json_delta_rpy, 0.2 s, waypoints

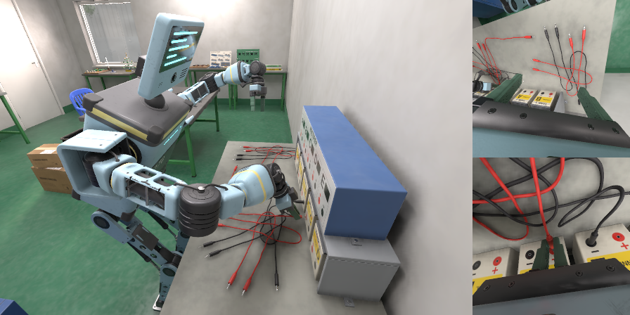R 654 -111 841, 54 1 -84, 0 100 1, 10. L 476 423 1069, 4 -34 -94, 38 88 -30, 110. Base. Camera 529 -728 1444, -13 85 -51, 99 14 -3

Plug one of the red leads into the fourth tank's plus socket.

{"right": {"position": {"x": 9.8, "y": -0.2, "z": -0.1}, "rotation": {"roll": 0.0, "pitch": -0.1, "yaw": 0.0}, "grip": 0.00}, "left": {"position": {"x": -0.2, "y": -0.1, "z": 0.2}}}
